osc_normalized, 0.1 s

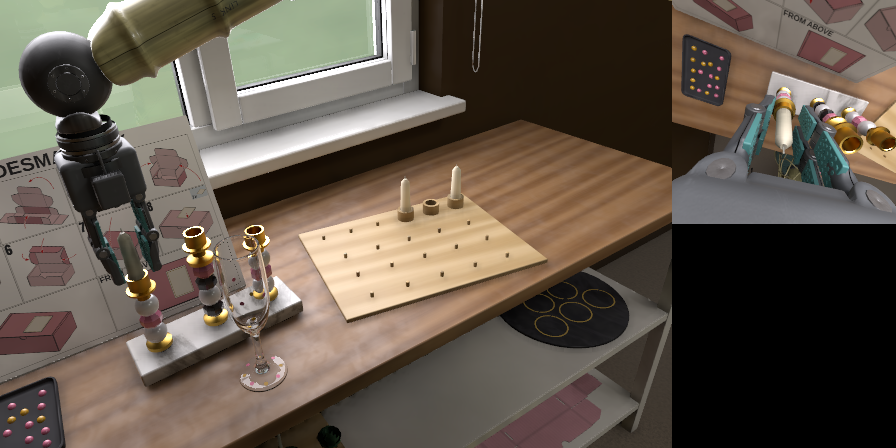R 782 201 936, 0 0 -100, -27 -96 0, 33. Camera 207 423 1286, 59 -62 -51, -75 -65 -8

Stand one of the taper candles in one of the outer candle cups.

[0.000, 0.000, 0.000, 0.000, 0.000, 0.000, 0.41]
